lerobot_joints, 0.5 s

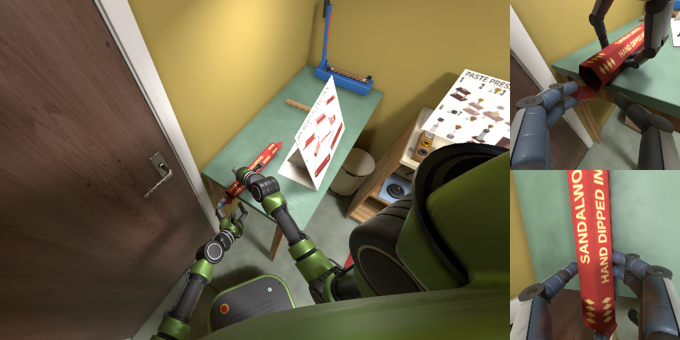R joints -9 -10 105 17 -34 145, 550 -138 856, 44 -2 -90, -78 -50 -37, 45, tips 0 -31 145, 12 31 146, -12 30 147. L joints -37 -16 92 59 -22 24, 469 -57 835, 92 -25 -31, -33 -91 -26, 50, tips 0 34 145, 12 -33 147, -12 -32 147. Torso joints 668. Base. Head -20 57. Camera 97 -24 1660, 51 -19 -84, -34 -94 0
{"right_j1.pos": -9.4, "right_j2.pos": -9.6, "right_j3.pos": 105.3, "right_j4.pos": 17.3, "right_j5.pos": -33.7, "right_j6.pos": 145.2, "right_grip.pos": 35, "right_thumb_x.pos": 0.0, "right_thumb_y.pos": -31.0, "right_thumb_z.pos": 145.0, "right_index_x.pos": 11.5, "right_index_y.pos": 30.9, "right_index_z.pos": 146.3, "right_middle_x.pos": -11.5, "right_middle_y.pos": 30.4, "right_middle_z.pos": 146.7, "left_j1.pos": -37.4, "left_j2.pos": -15.5, "left_j3.pos": 92.1, "left_j4.pos": 59.0, "left_j5.pos": -21.7, "left_j6.pos": 24.5, "left_grip.pos": 40, "left_thumb_x.pos": 0.0, "left_thumb_y.pos": 34.4, "left_thumb_z.pos": 145.2, "left_index_x.pos": 11.5, "left_index_y.pos": -33.0, "left_index_z.pos": 146.7, "left_middle_x.pos": -11.5, "left_middle_y.pos": -32.4, "left_middle_z.pos": 146.6, "t1.pos": 667.6, "forward.pos": 0.0, "left.pos": 0.0, "turn_left.pos": 0.0, "pan.pos": -20.1, "tilt.pos": 57.2}

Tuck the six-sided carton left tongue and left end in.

{"right_j1.pos": -9.4, "right_j2.pos": -9.6, "right_j3.pos": 105.4, "right_j4.pos": 17.3, "right_j5.pos": -33.7, "right_j6.pos": 145.2, "right_grip.pos": 24, "right_thumb_x.pos": 0.0, "right_thumb_y.pos": -23.4, "right_thumb_z.pos": 143.4, "right_index_x.pos": 11.5, "right_index_y.pos": 24.3, "right_index_z.pos": 145.3, "right_middle_x.pos": -11.5, "right_middle_y.pos": 23.8, "right_middle_z.pos": 145.6, "left_j1.pos": -38.6, "left_j2.pos": -13.8, "left_j3.pos": 95.7, "left_j4.pos": 39.6, "left_j5.pos": -27.1, "left_j6.pos": 44.2, "left_grip.pos": 40, "left_thumb_x.pos": 0.0, "left_thumb_y.pos": 34.4, "left_thumb_z.pos": 145.2, "left_index_x.pos": 11.5, "left_index_y.pos": -32.8, "left_index_z.pos": 146.7, "left_middle_x.pos": -11.5, "left_middle_y.pos": -32.3, "left_middle_z.pos": 145.9, "t1.pos": 667.6, "forward.pos": 0.0, "left.pos": 0.0, "turn_left.pos": 0.0, "pan.pos": -20.2, "tilt.pos": 57.2}
